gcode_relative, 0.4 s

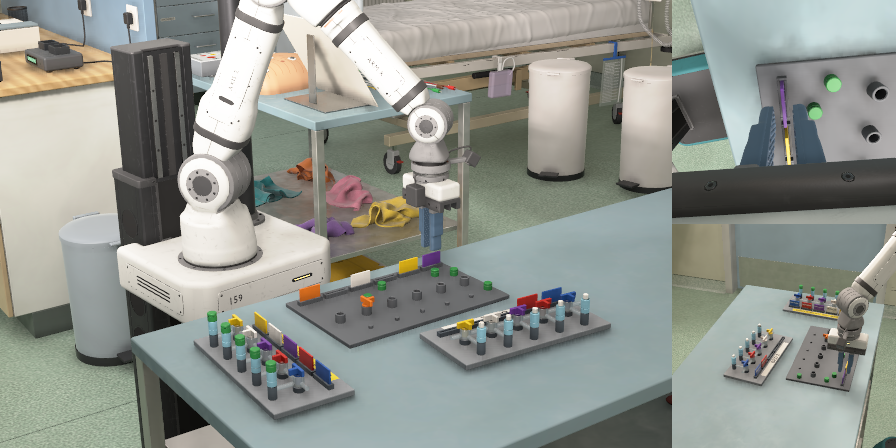R 412 229 920, 1 0 -100, 99 -11 1, 15. Base. Camera 1713 -1031 1604, -74 59 -34, 63 77 -3

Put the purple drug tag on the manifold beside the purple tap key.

G91 G1 X-0.7 Y0.3 Z-18.6
